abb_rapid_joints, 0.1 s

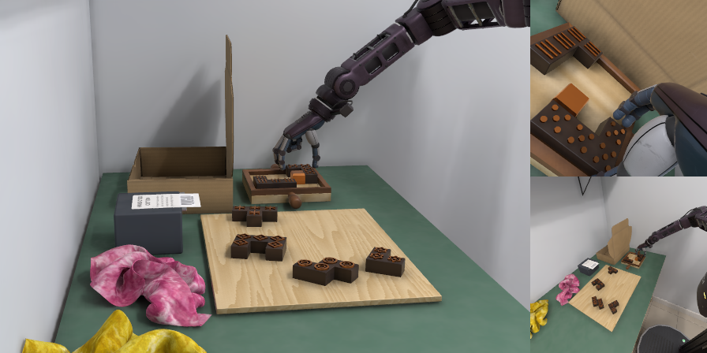R joints 77 78 -114 82 86 -17 9, 462 -460 827, -1 1 -100, 100 1 -1, 61, tips 13 2 105, 20 76 105, 5 76 105, -8 34 52, -18 33 46. Torso joints 683. Base. Camera 749 1040 1224, -14 -95 -27, -99 14 1
MoveAbsJ [76.6,78.1,-113.7,82.3,85.7,-16.6,9.4], vmax, fine, tool0;
g_MoveTo 61.3;
Set_thumb [12.7,2.2,104.6];
Set_index [20.0,75.9,105.3];
Set_middle [5.4,76.3,105.4];
Set_ring [-8.2,33.8,51.5];
Set_little [-18.5,33.4,46.2];
Set_torso [682.7];
Set_base [0.0,0.0,0.0];

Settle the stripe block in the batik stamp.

MoveAbsJ [78.4,79.6,-112.8,84.6,82.2,-19.3,12.9], vmax, fine, tool0;
g_MoveTo 56.5;
Set_thumb [12.5,8.3,104.6];
Set_index [20.0,70.0,105.3];
Set_middle [5.4,70.3,105.4];
Set_ring [-8.2,33.8,54.4];
Set_little [-17.4,33.0,49.2];
Set_base [0.0,-0.1,0.0];
